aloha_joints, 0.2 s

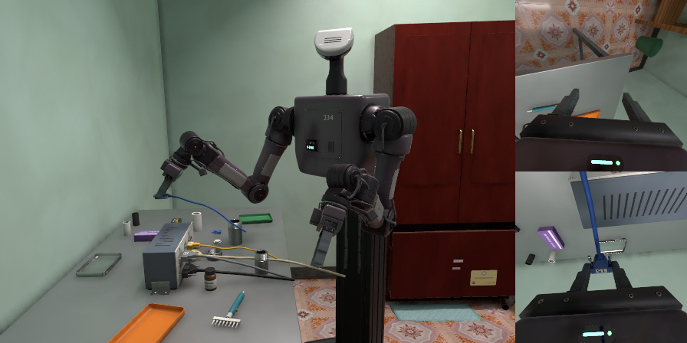R joints 11 20 8 118 0 -103 35, 521 -398 246, 42 -37 -83, 67 74 2, 40. L joints 0 -8 16 128 -26 -92 -43, 494 279 195, 56 7 -83, 62 63 47, 81. Torso joints 774. Base. Camera 1142 810 566, -65 -73 -19, -74 67 -3
[-0.008, -0.141, 0.284, 2.241, -0.461, -1.607, -0.745, 0.74, 0.189, 0.351, 0.142, 2.068, 0.001, -1.799, 0.613, 0.36, 0.774, 0.000, 0.000, 0.000]

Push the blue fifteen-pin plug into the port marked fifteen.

[-0.008, -0.142, 0.284, 2.241, -0.461, -1.606, -0.745, 0.74, 0.094, 0.370, 0.039, 2.184, -0.016, -1.834, 0.771, 0.27, 0.774, 0.000, 0.000, 0.000]
